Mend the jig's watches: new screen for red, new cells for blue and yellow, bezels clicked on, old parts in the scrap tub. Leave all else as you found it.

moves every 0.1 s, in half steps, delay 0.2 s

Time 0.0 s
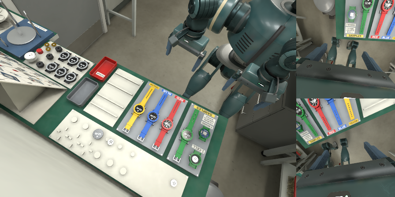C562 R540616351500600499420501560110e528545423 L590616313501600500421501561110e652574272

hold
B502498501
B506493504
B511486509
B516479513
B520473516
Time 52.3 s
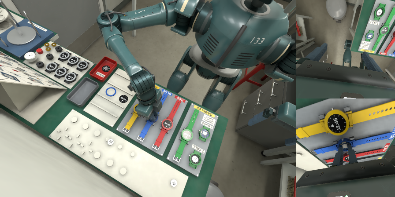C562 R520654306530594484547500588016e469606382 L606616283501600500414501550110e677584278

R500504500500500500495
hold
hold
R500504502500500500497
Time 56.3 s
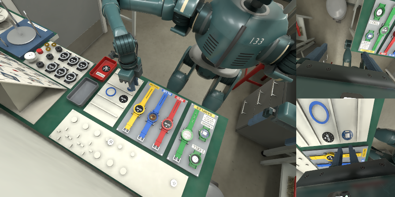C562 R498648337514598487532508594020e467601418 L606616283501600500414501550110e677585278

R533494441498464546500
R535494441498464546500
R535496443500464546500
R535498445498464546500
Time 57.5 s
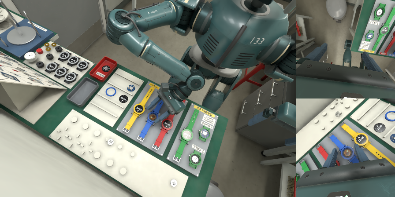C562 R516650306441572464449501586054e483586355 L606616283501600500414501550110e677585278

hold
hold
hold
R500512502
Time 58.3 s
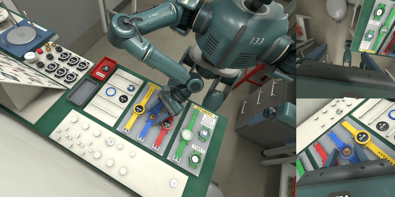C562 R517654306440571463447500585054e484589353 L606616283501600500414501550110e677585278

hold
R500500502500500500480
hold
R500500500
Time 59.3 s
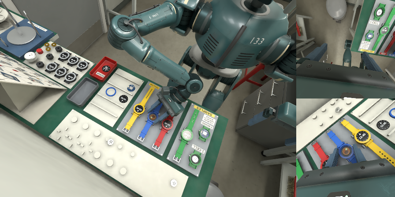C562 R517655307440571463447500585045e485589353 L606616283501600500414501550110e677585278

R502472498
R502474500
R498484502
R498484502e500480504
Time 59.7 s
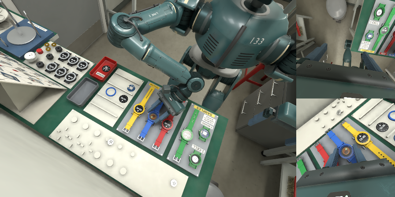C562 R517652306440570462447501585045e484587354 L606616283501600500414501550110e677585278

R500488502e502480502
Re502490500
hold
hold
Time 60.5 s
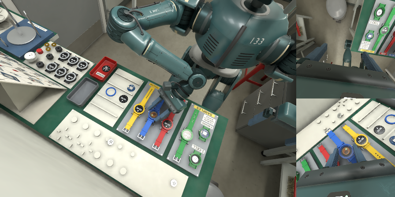C562 R516647307441571462448502585045e484583355 L606616283501600500414501550110e677585278

R430474538484518475500
R410488546482520472500
R403496554482520472500
R404500560482518474500
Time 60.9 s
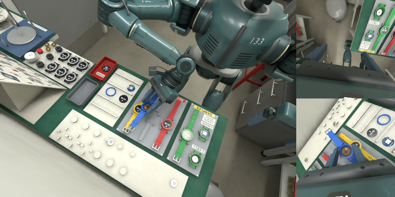C562 R507639312449577461460520590045e473582374 L606616283501600500414501550110e677585278

R409502570482518474500
R412504583482520472500
R422504591482520472500
R427504600482520472500
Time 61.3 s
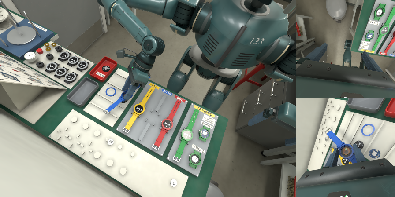C562 R486639325460580456479539590045e466590412 L606616283501600500414500550110e677585278

R433504598482520472500
R440504591484520473500e580544614
R447504576484518475500e571542581
R457502554486516479500
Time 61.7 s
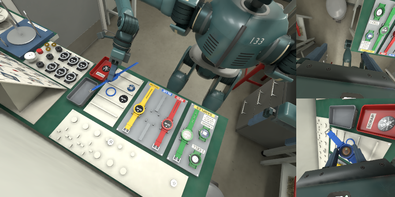C562 R470639345471581449502554584045e479600448 L606616283501600500414501550110e677585278

R468502539489514483500
R478502524493508487500
R487502511497504494500
R496500504
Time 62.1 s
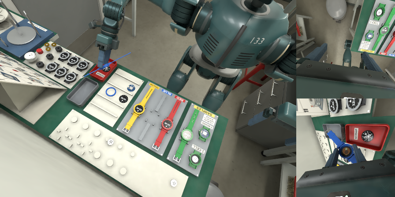C562 R460639358477579444522560577045e491606461 L606616283501600500414501550110e677585278

hold
hold
R502506498489500489500
R502512498476500480500
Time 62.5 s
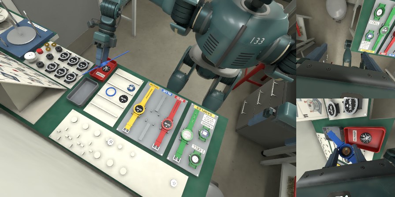C562 R458640360479579443525561575045e493607462 L606616283501600500414501550110e677585278

R500514498472500477500
R500512498472500477500
R502508498472500477500e523530510
R502504498472500477500
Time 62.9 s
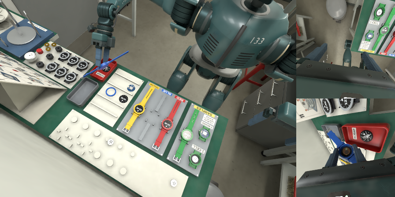C562 R459642359489571430534569564045e496609465 L606616283501600500414501550110e677585278

R502500498472500479500
R502500500474500480500
R502502500476498480500
R502502498476498480500
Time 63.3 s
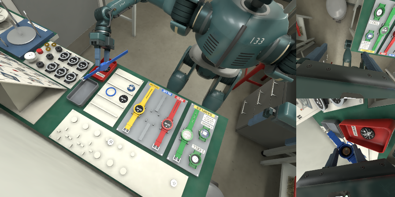C562 R459643359500555416546574549045e501616467 L606616283501600500414501550110e677585278

R502500498476500480500
R502500500478500482500e515540491
R500500500485500489500
hold
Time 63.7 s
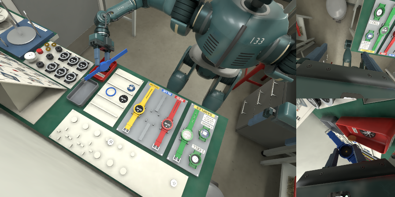C562 R459643359507538408558574535045e504623466 L606616283501600500414501550110e677585278

hold
hold
hold
R507488493509496511500
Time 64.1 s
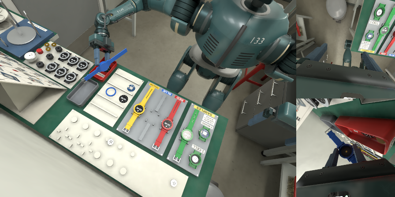C562 R459643359509534406560573532045e506626465 L606616283501600500414501550110e677584278

R516476483516492524500
R527476466523490536500
R539482449528488543500e455442490
R551488428532486547500e433434468
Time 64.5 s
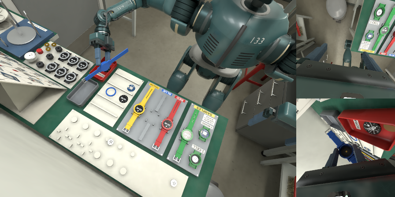C562 R461640356507543410549577540045e503622466 L606616283501600500414501550110e677584278

R558492413534486549500e413430442
R562496407532486551500e403436411
R565494405532486551500
R568492412532488551500
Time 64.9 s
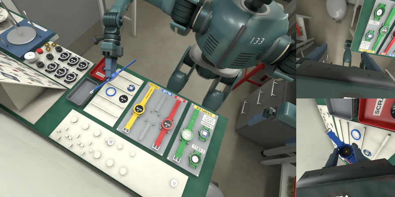C562 R474637340498564423515576563045e489608458 L606616283501600500414501550110e677585278

R573494422530488549500
R576492432528488547500
R579494443528486545500
R583498449528486543500
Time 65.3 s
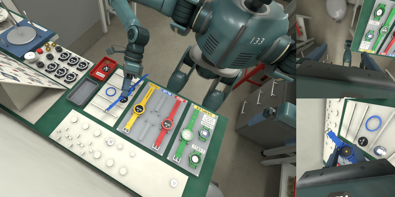C562 R490637322478576439481558580045e469592427 L606616283501600500414501550110e677584278

R586502453528486543500
R584514457528486543500e565450315
R569534466527488541500
R550548476525488536500
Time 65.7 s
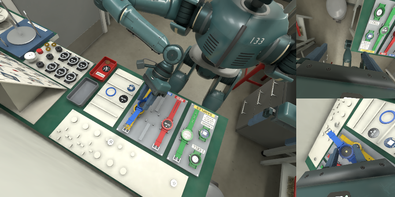C562 R508637311457577453458529586045e470578385 L606616283501600500414501550110e677584278

R529552487520490528500
R513546493512494519500
R504540498
R502532500
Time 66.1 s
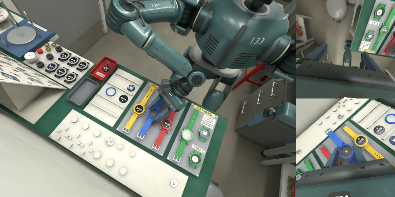C562 R516648307441572462448502585045e485576356 L606616283501600500414501550110e677584278

R500524500
R500518500500498500500
R502514500
R502510500500500500500
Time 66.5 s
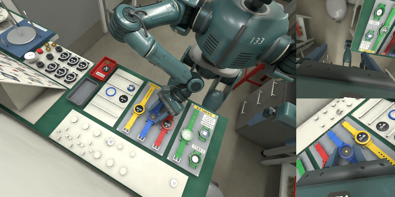C562 R517654307440571462447500585045e487581352 L606616283501600500414501550110e677584278

R502512498
R500518498
R500524498
R500530498
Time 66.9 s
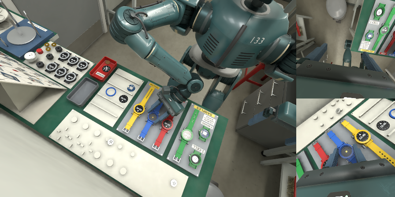C562 R517655307439570462447501585045e488582351 L606616283501600500414501550110e677584278

R502532498
R502534498
hold
hold
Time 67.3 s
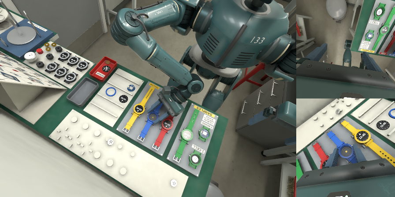C562 R516656307438568461448500585045e488583350 L606616283501600500414501550110e677584278

R502534498
R502538498
hold
R502538498
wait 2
